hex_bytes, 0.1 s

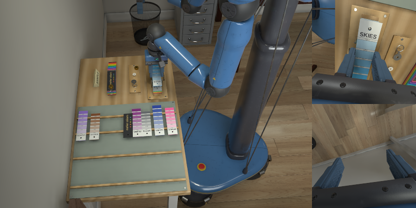R -89 1028 1543, 0 100 0, -6 0 -100, 94. L -8 1056 1065, 0 100 -1, -100 0 -8, 38. Base. Camera 1121, -1 77 64, 100 1 0

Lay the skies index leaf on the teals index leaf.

8008008008008008000007FE801824800800800A40800800800
